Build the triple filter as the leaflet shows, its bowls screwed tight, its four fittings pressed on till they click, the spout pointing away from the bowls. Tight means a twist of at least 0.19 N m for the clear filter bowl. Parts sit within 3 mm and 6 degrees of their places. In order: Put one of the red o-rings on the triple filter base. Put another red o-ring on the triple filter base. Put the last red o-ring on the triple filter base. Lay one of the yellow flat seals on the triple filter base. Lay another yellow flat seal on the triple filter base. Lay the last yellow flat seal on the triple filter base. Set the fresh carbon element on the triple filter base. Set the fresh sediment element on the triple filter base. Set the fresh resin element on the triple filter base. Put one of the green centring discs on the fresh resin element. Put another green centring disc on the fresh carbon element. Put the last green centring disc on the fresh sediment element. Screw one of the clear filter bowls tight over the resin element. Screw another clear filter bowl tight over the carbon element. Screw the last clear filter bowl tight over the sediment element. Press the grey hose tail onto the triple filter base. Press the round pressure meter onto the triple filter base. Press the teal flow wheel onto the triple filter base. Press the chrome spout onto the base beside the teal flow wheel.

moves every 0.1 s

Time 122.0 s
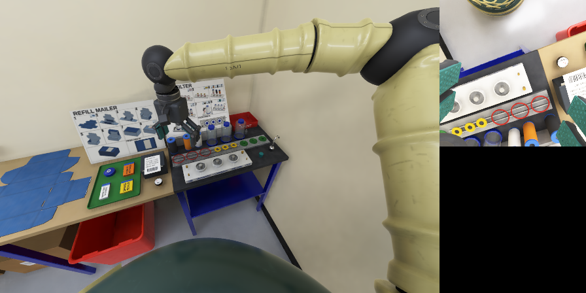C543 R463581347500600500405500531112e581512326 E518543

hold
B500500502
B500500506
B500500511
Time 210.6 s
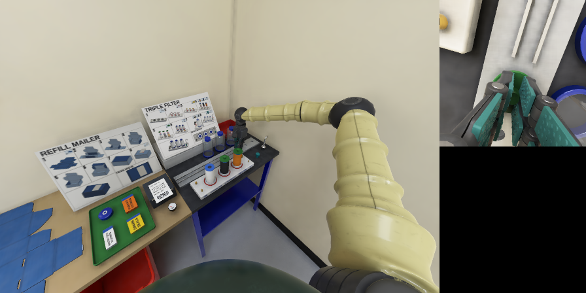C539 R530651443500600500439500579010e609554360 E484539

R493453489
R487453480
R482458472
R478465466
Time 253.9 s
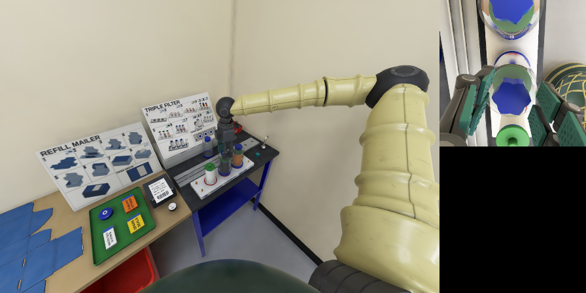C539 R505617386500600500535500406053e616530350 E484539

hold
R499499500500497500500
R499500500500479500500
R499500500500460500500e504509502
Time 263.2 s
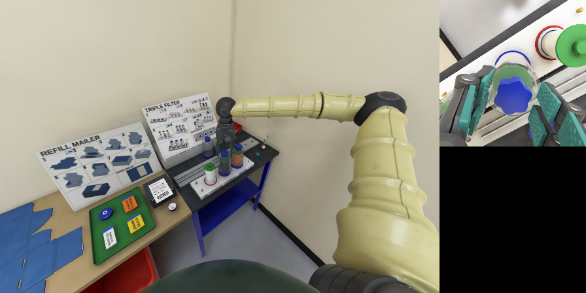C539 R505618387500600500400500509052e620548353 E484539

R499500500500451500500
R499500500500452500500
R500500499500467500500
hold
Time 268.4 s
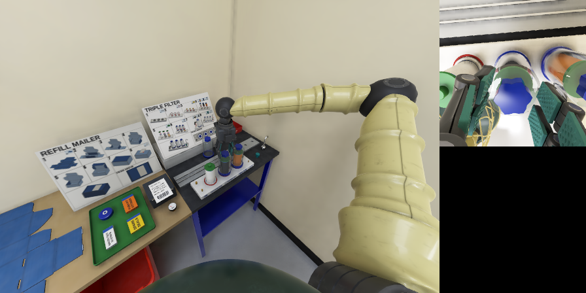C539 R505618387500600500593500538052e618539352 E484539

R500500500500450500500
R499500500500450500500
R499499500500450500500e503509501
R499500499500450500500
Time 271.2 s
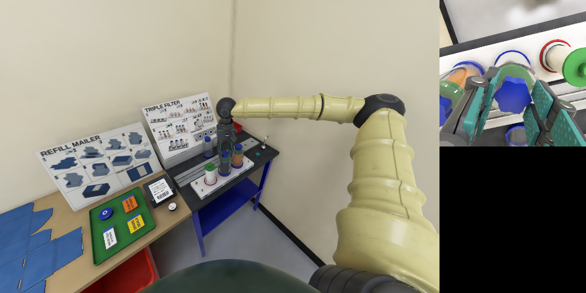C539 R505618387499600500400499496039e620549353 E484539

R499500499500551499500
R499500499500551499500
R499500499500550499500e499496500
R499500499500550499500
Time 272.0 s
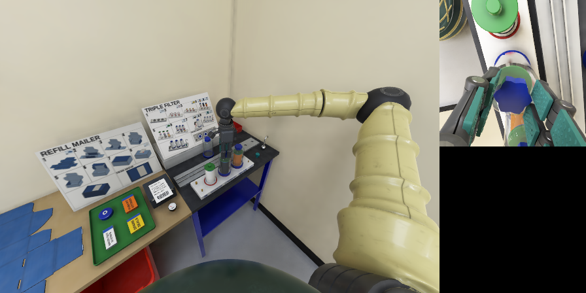C539 R505618387500600501494499600039e619544353 E484539

R499500500499550500500
R499500500499550500500e497495500
R498500500499550500500
R499500500499550500500
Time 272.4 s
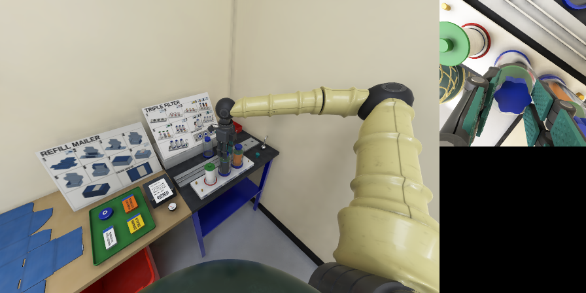C539 R505618387501600501566499575039e618541352 E484539

R499500500499550501500e499495499
R499500500499550501500
R499500501499550501500
R499500501500550501500e498496499
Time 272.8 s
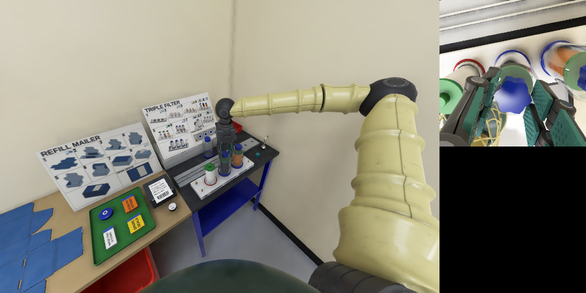C539 R505619387501600500600499508039e617538352 E484539

R499500501500550501500
R499500501500550501500
R499500501500550501500
R499500501501547501500e500495498
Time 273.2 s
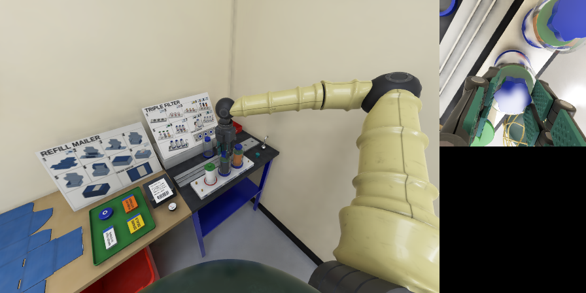C539 R504618387500600499578499437039e616534351 E484539

R500500501501541501500
R500500501501533501500
R500500500501525500500
R500500500501517500500
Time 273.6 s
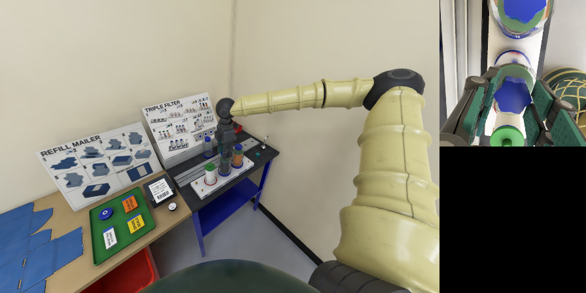C539 R504619387500600499542499409039e616532351 E484539

R500500500501508500500
hold
hold
R500500500501506500500
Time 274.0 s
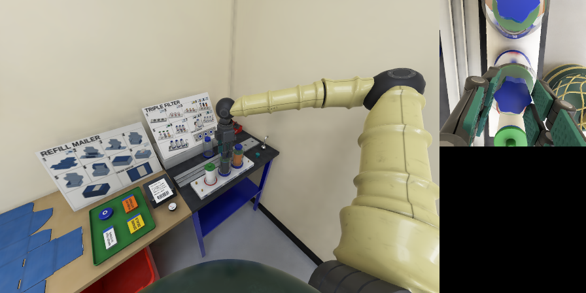C539 R504619387500600499538499408039e616532350 E484539

R500500500501509500500
R500500500501507500500
hold
hold
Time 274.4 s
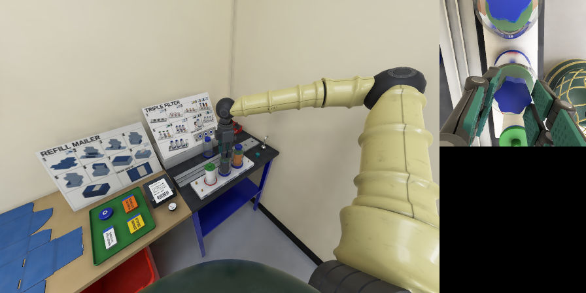C539 R504619387500600499531499405039e615531350 E484539

R500500500501505500500
R500500500501509500500
R500500500501509500500
hold
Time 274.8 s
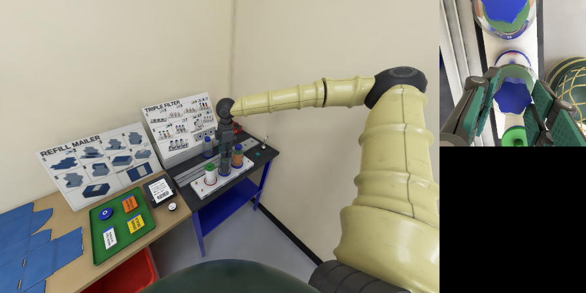C539 R504619387500600500528500404039e615531350 E484539

hold
R499500500500505500514
R499500500500505500513
hold
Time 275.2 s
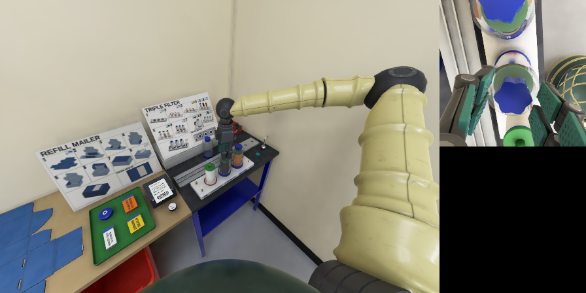C539 R504619387500600500525500403052e615531350 E484539

hold
R500497500
R499483501500495500500e502498498
R498468503500487500500e502494496
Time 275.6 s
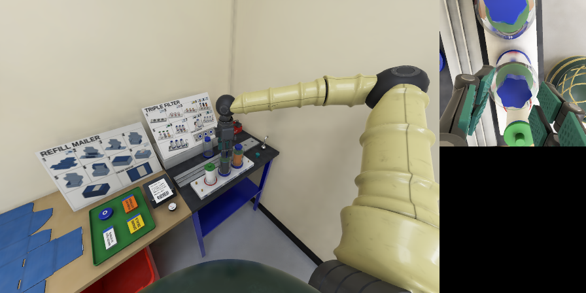C539 R504614387500600500529500404052e616530350 E484539

R494460509500479500500e497489497
R489459517500473500500e489490502
R482471529500469500500e480496510
R478487539500466500504e472503518
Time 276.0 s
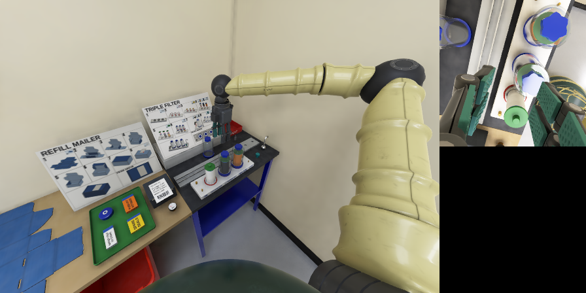C539 R499599397499600499567500426052e611527351 E484539

R476503542501466499500e469509521
R476514541501469500500
R478522539501472500500
R478526538501473500500
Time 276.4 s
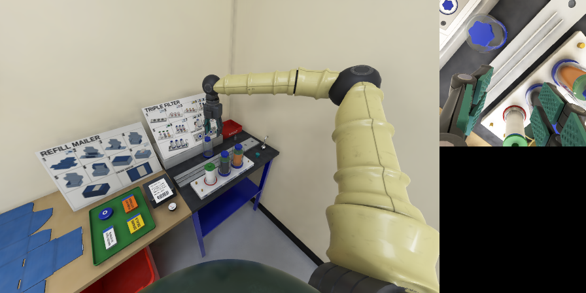C539 R489605415500600499593499464056e597532360 E484539

R479530536501472500500
R480530534501470501500
R484527528501470501500
R488522521501472500500
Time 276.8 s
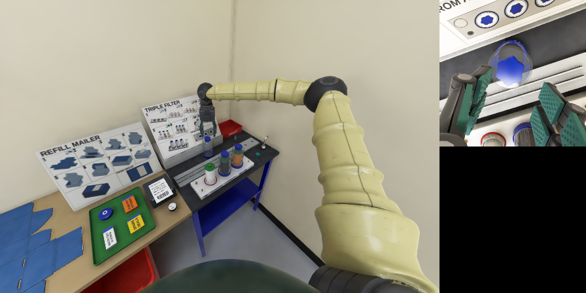C539 R481617429500600499600500508056e584541368 E484539

R493513512501477500500
R496507506501483500500
R499503502501491500500
R500501500
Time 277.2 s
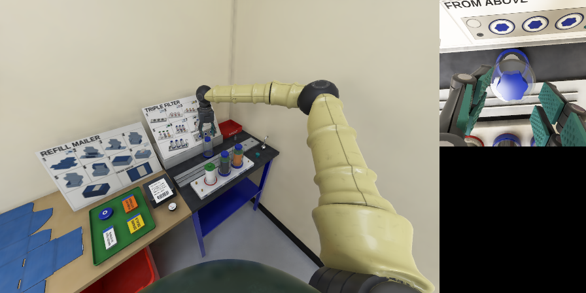C539 R479620431500600499596500529056e580544370 E484539

hold
hold
R499508499
R498517499e500512503
R498518500e501511502
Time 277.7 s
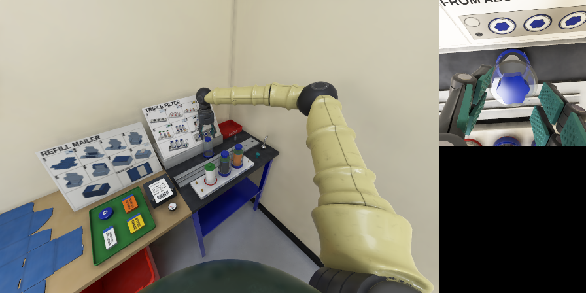C539 R479623431501600499596500529056e580546370 E484539

R500513500
R500507499
hold
hold
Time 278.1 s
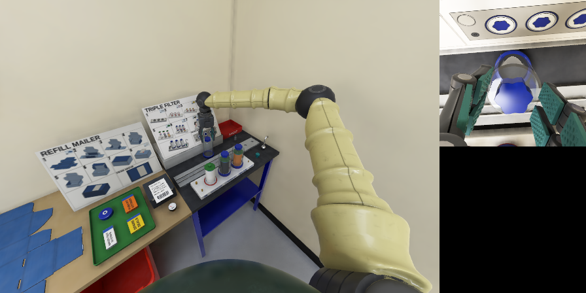C539 R479627431500600499596500529056e580548371 E484539

R500500500501500501470
hold
R500499500500500500500
hold
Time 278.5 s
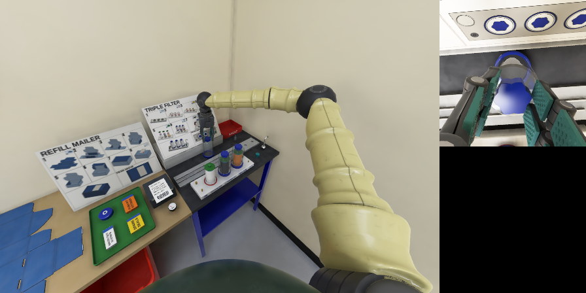C539 R479627431500600500596500529039e581548371 E484539

hold
hold
R500482497500491500500
R500463493500481500500
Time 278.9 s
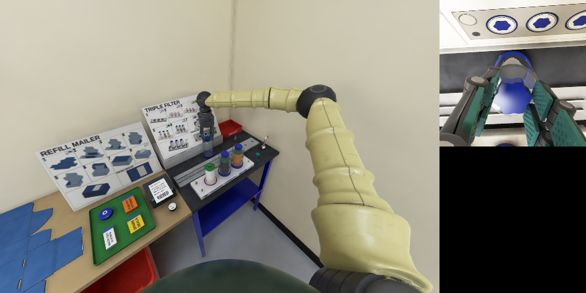C539 R479625431500600500594500534039e581547370 E484539

R501452485500474500500
R502451476500470500500
R503455468500468500500
R504461462499468499500
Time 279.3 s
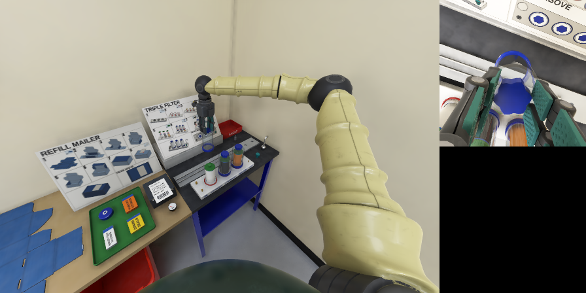C539 R480604421499600501570500571039e587538366 E484539

R504466457499469499500e519490490
R504470453499470500500e520494491
R505475451499469500500
R506479449499467500500
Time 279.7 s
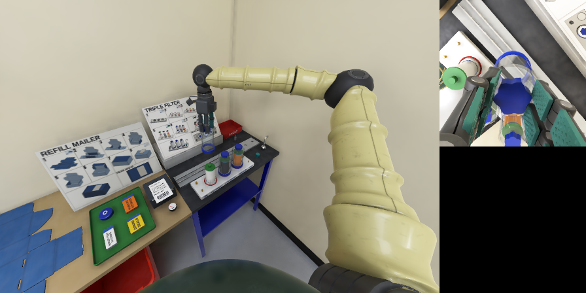C539 R482591401500600501530499595039e596534361 E484539

R505483447499465499500
R505487447499463499500
R505494452499460500500e513506496
R505501459499458500500e511510498
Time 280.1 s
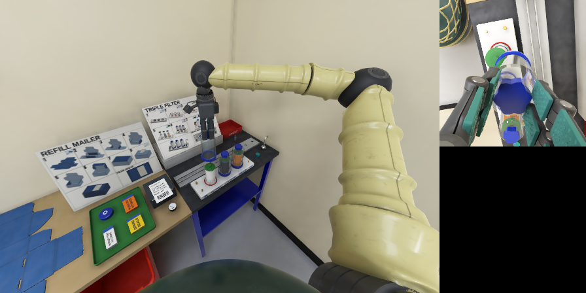C539 R485586379500600501473499596039e604534358 E484539

R503505475499466499500e505509501
R500506489499477499500
R499504496499488500500
R500501499499496500500
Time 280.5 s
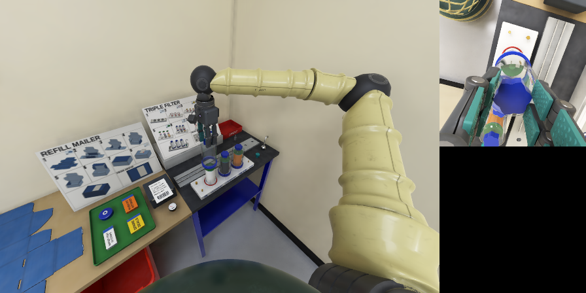C539 R486588372500600500439500579039e605537358 E484539

hold
hold
R499515499
R499532498
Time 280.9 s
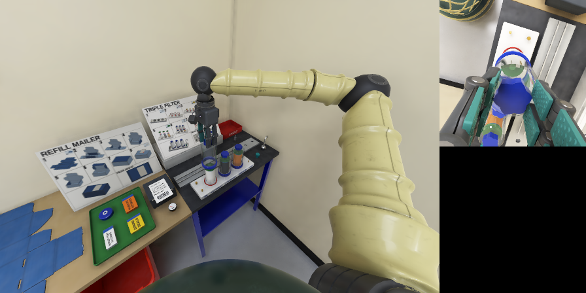C539 R486590372500600500439500579039e605538359 E484539

R500543499
R500546499
R499544499e501523506
R499536500
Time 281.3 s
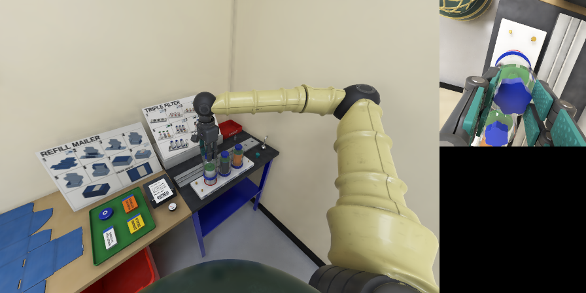C539 R486610372500600500439500579039e605546361 E484539

R500524500
R500512499
hold
hold
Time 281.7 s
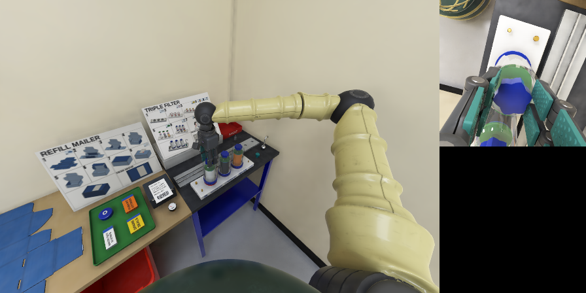C539 R486617372500600500439500579039e605549362 E484539

hold
R499501498
R499502498
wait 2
R499502498500521500500
R499502498500543500500
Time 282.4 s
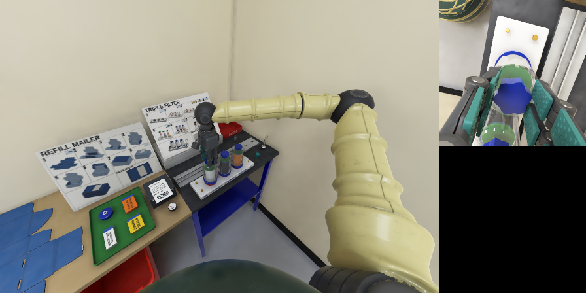C539 R486617372500600500450500586039e605548362 E484539

R499502498500550500500e500496499
R499502498500551500500
R499502498500551500500
R499502498500551500500e499494499
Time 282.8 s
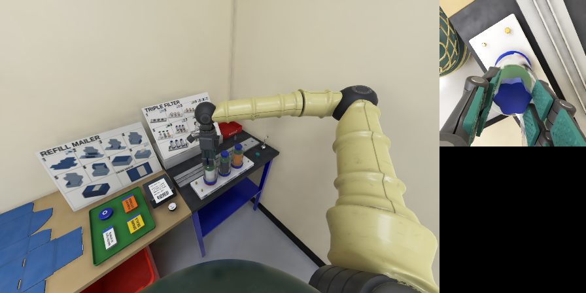C539 R486617372500600500524500597039e605545361 E484539

R499502498500551500500
R499502498500550500500
R499502498500551500500e498495499
R499502498500551500500
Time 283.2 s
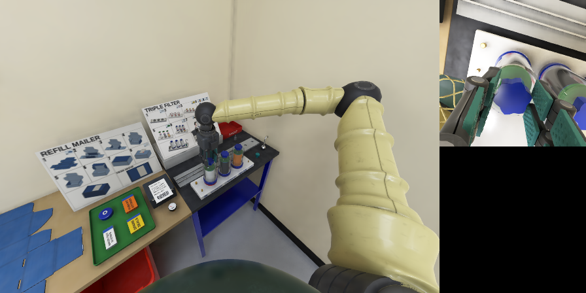C539 R486617372500600500585500552039e604542360 E484539

R499502498500550500500
R499502498500550500500e498494499
R499502498500551500500
R499501498500551500500
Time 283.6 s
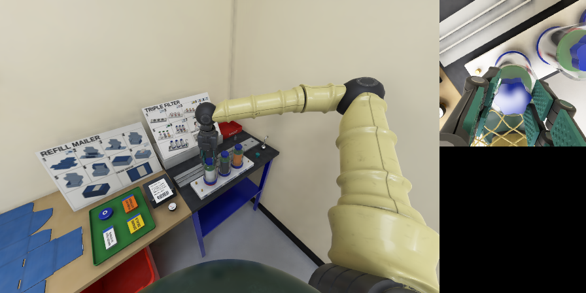C539 R486617372500600500598500478039e604539359 E484539

R499501498499551500500
R499501498499549500500e496494499
R499501498499534500500
R499502498499520500514
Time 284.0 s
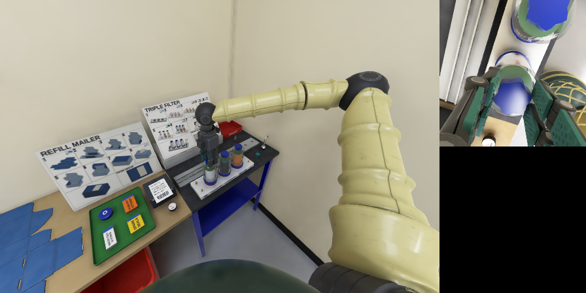C539 R486617372500600500563500422039e603535359 E484539

R499502498499509500513
hold
R499499500500501500500
R499499500500497500500
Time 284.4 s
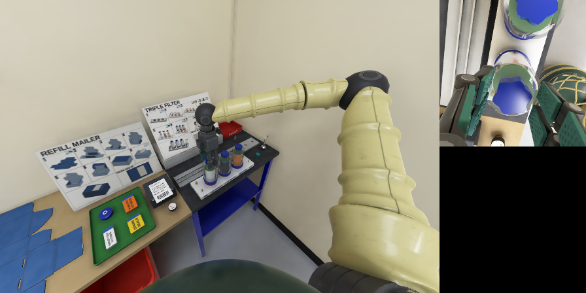C539 R486618372500600500556500417052e603535359 E484539

R500499499500478500500
R500500500500459500500
R500500500500452500500e502511503
R500500500500450500500
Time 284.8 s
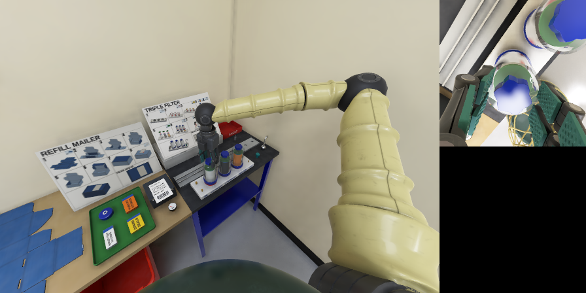C539 R486618372500600500590500456052e603537359 E484539

R499500500500450500500
R499500500500450500500e502509502
R500500499500450500500
R500500500500450500500e502510502
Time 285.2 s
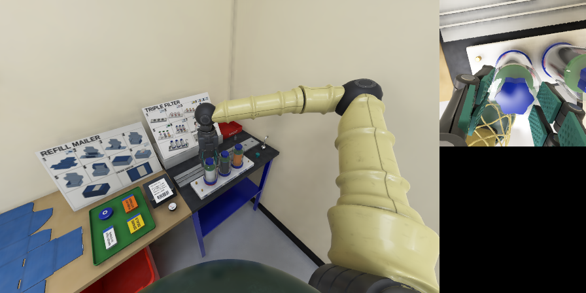C539 R486617372500600500595500531052e604541360 E484539

R500500500500450500500
R500500500500450500500
R500500499500450500500e502509502
R500500499500450500500
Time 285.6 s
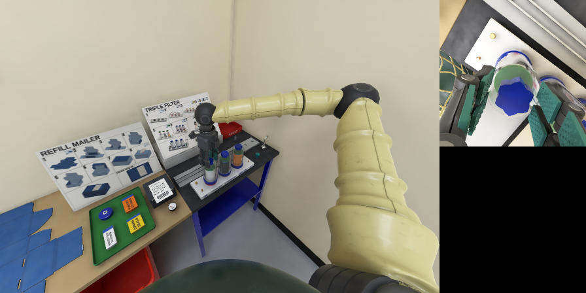C539 R486617372500600500546500589052e605545361 E484539

R499500500500450500500
R499500500500450500500e501509502
R499500499500450500500
R500500500500450500500
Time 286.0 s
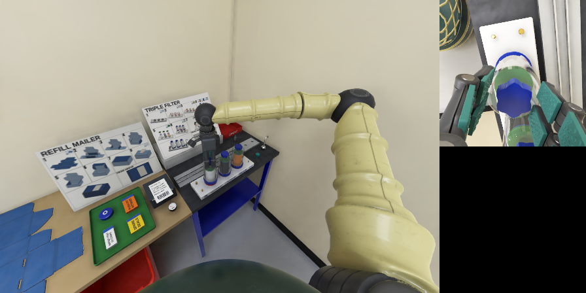C539 R486618372500600500472500596052e605548362 E484539

R500500500500449500500
R499500500500450500500e502507501
R499500500500450500500
R500500500500450500500e501508501
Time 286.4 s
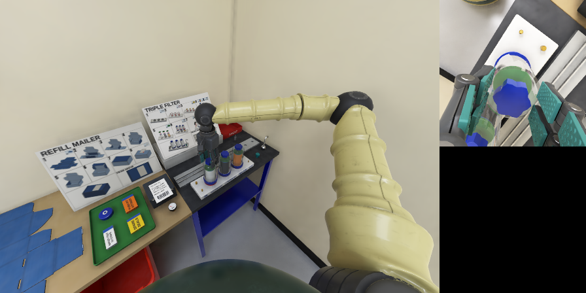C539 R486617372500600500417500556052e605551362 E484539

R500500499500450500500
R500500499500450500500
R499500500500450500500e501506501
R499500500500450500500
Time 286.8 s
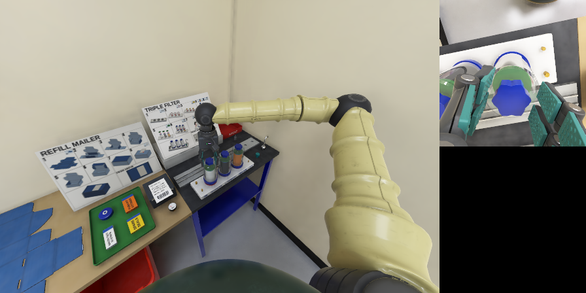C539 R486617372500600500404500473052e606553363 E484539

R500500500500450500500e501507501
R500499500500450500500
R500500499500451500500
R499500499500465500500e501506501
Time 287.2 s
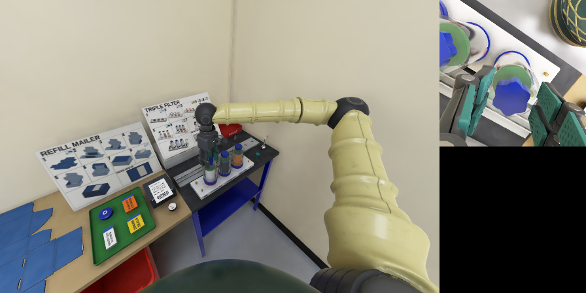C539 R486617372500600500449500414052e606555363 E484539

R499500500500486500500
R500500500
hold
hold
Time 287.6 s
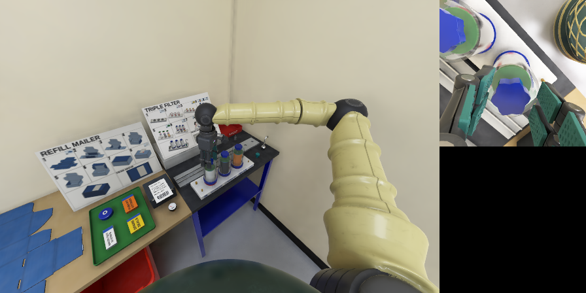C539 R486617372500600500460500408052e606557363 E484539

hold
R500499501
R499498502500500500474
hold
hold
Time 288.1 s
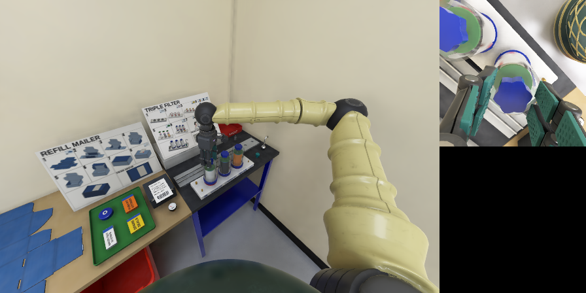C539 R486617372500600500460500408040e606557363 E484539

R500500499
R500500499500503500500
R500501499500521500500
R500502499500540500500
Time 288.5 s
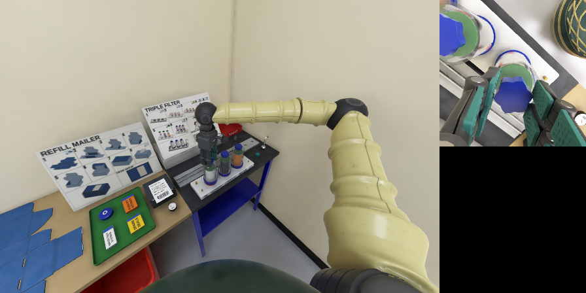C539 R486617372500600500448500415039e606556363 E484539

R500502499500548500500e500496499
R500502499500550500500
R499502499500550500500e499497500
R499502499500549499500
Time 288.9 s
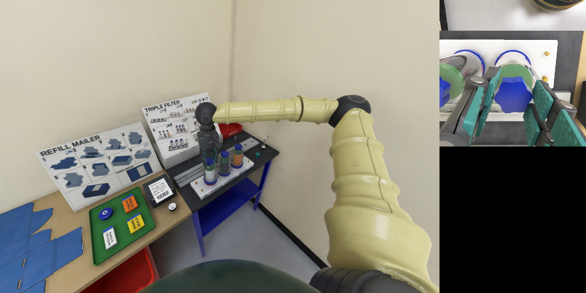C539 R486617373500600500404500473039e606554363 E484539

R499502499500549500500
R499502499500550500500e498494499
R499502499500550500500
R498502499500550500500e498496500
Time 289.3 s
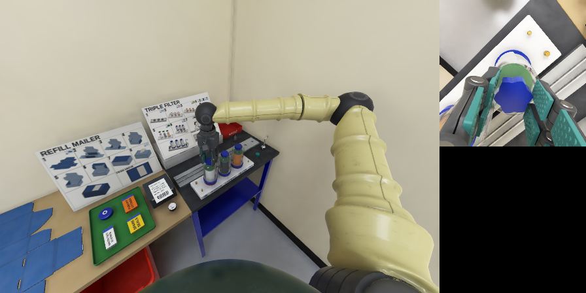C539 R486617373500600500411500546039e606550362 E484539

R498502499499550500500
R498502499499549500500
R498502499499549500500e498496500
R498502500499550500500
